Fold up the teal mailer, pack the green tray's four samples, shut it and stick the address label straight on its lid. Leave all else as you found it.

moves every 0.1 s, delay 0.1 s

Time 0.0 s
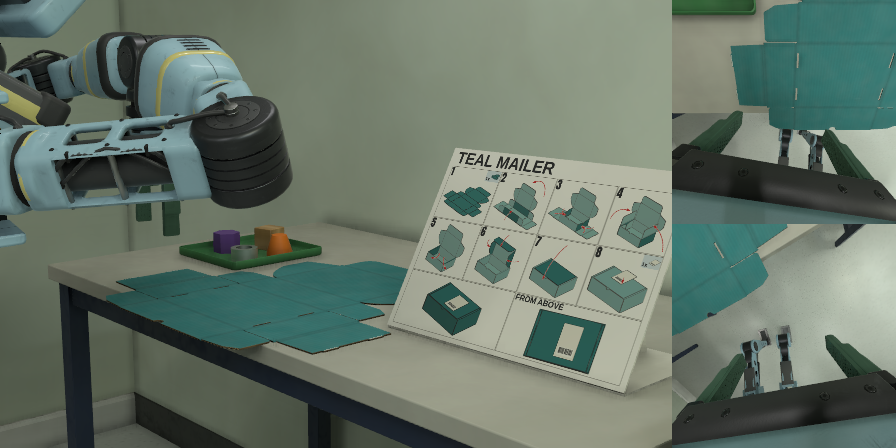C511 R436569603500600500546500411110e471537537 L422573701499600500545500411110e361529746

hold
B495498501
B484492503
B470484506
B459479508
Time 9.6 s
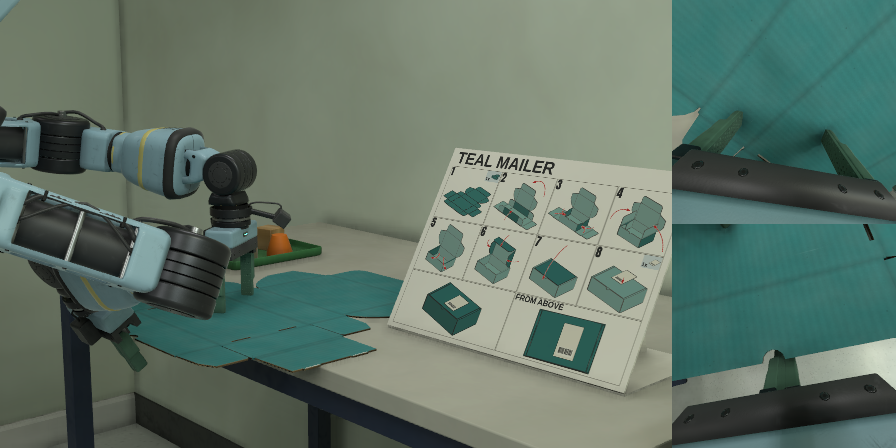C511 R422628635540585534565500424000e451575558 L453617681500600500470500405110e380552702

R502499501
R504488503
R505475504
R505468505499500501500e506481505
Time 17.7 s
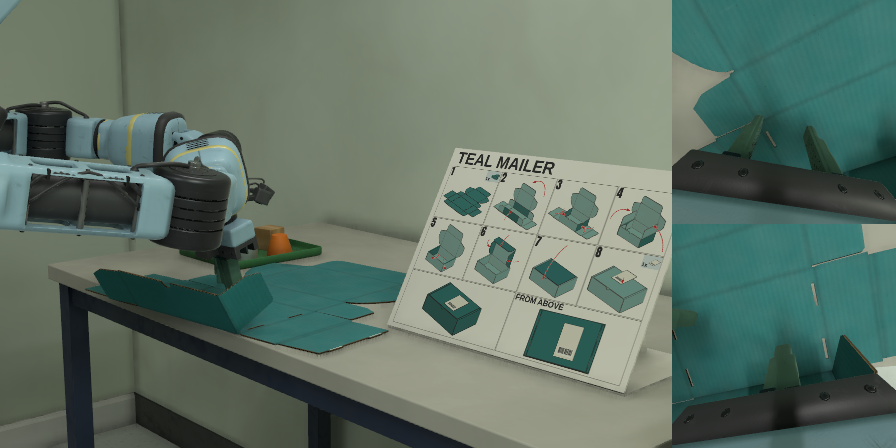C511 R459607661519596519573499432000e451557573 L445611702500600500520500402050e369549713

R547490500505500495500 L476499533500478500464
R548492498506500495500e505493493 L475499533500477500500
R548496497506500495500 L476500532500477500500
R548500493505500495500 L476500533500478500500
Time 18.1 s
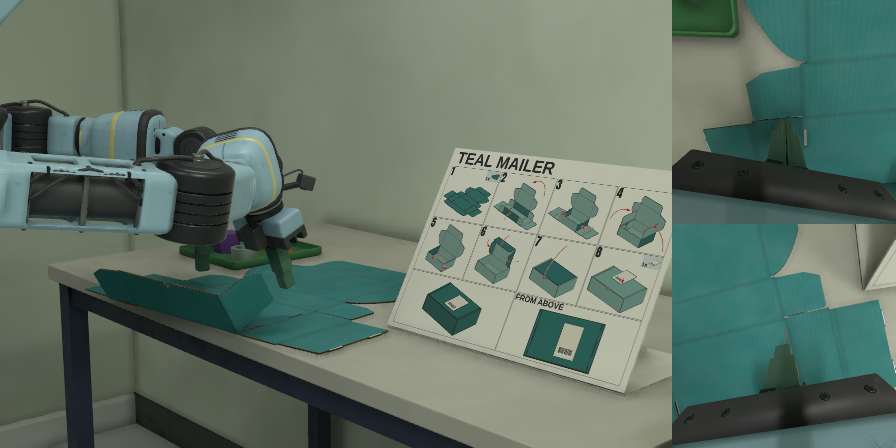C511 R479603661526593527573499432000e453554570 L435611716501600500552499414000e358549720

R547505491505499495500 L478499530500480500500
R546511489505500495500 L486499519500487500500
R540516489505500495500 L495500507
R524512493
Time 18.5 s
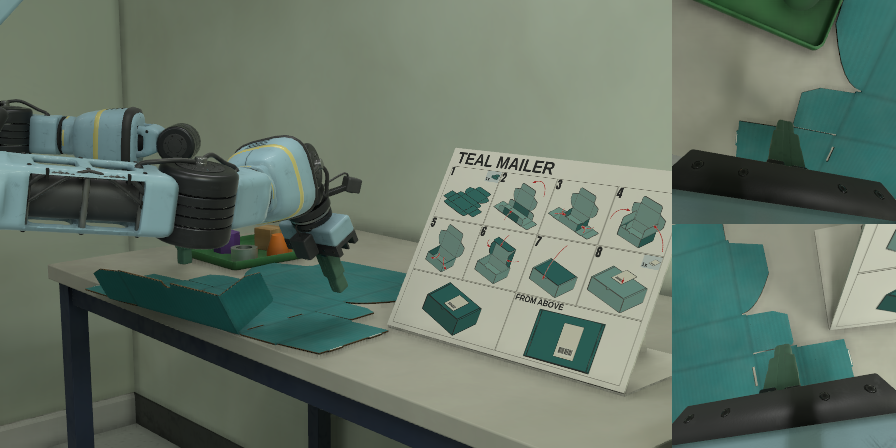C511 R499604658532589533573499432000e454556567 L426611728501600500573499432000e349549725

hold
R500500501
hold
hold
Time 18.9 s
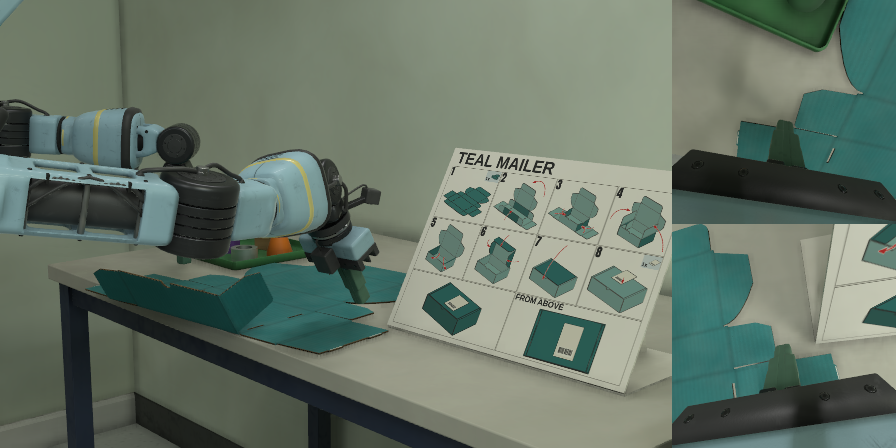C511 R506607656534587536573499432000e454558566 L426611728501600500574499432000e349549725

R500500500
R499500500 L501500499
R499499499 Le501496500
hold
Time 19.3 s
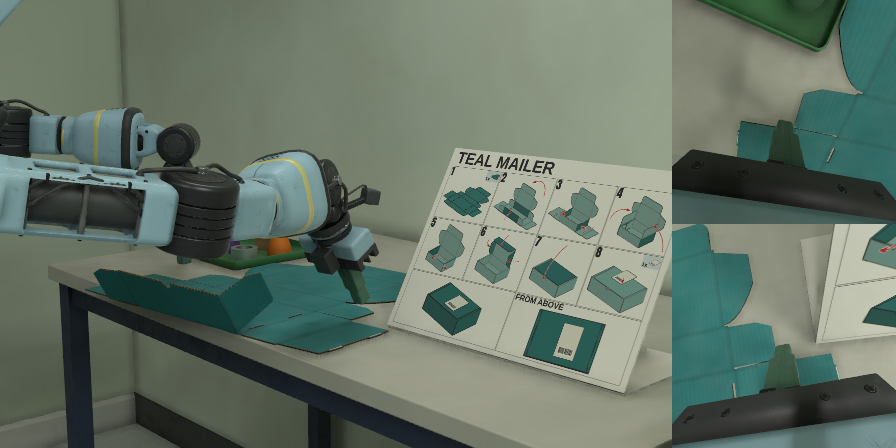C511 R506607656534587536573499432000e454558566 L426611728501600500574500432000e349549725

R500500499 L500500499
hold
hold
R503512501503500498500 L502512501
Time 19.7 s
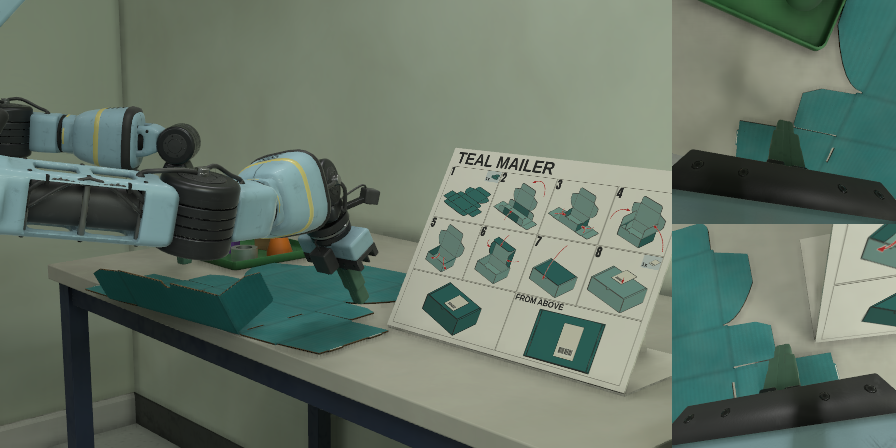C511 R505607656534587536573499432000e454558565 L426611728501600500574500432000e349548725

R506522501504500496500 L503522502
R505522500503500497500 L502522501
R501511499501499499500 L500512500500499500500
R495505495498500502500e500498497 L495505495
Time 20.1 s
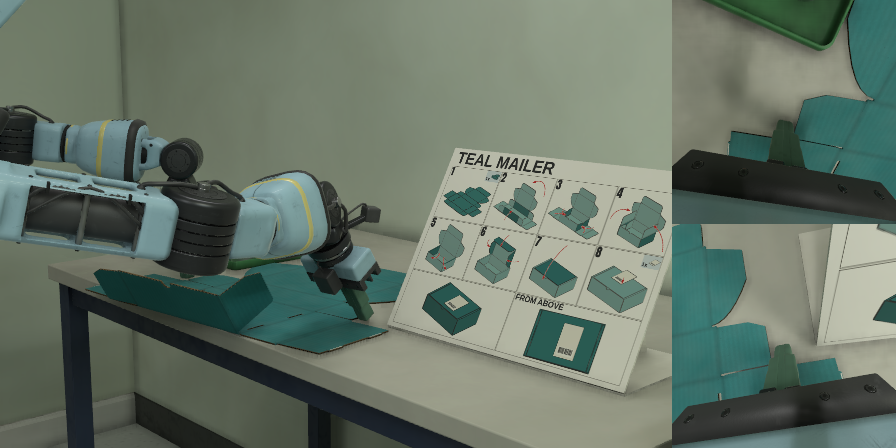C511 R507614656537584539573499432000e454562564 L427618728500600500574500432000e351551724

R492502491496500504500 L493503491
R492502485493502507500 L496503488499502500500
R495502479491503509500 L502503486499504501500
R496502475492504508500 L506503484499504501500
